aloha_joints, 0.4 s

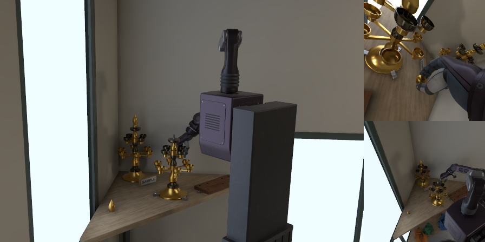R joints 61 55 -73 79 102 -53 -49, 535 -242 151, 0 0 -100, 50 86 0, 19, tips 13 24 104, 19 56 105, 5 56 105, -8 34 48, -18 34 43. Torso joints 805. Base. Camera -804 1033 704, 71 -68 -20, -69 -73 2
[1.073, 0.968, -1.266, 1.380, 1.787, -0.926, -0.848, 0.24, 0.013, 0.024, 0.104, 0.019, 0.056, 0.105, 0.005, 0.056, 0.105, -0.008, 0.034, 0.048, -0.018, 0.034, 0.043, 0.805, 0.000, 0.000, 0.000]

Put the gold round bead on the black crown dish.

[1.241, 1.034, -1.253, 1.674, 1.704, -1.041, -0.511, 0.06, 0.014, 0.033, 0.101, 0.019, 0.051, 0.104, 0.005, 0.051, 0.104, -0.009, 0.035, 0.047, -0.018, 0.035, 0.043, 0.805, 0.000, 0.000, 0.000]
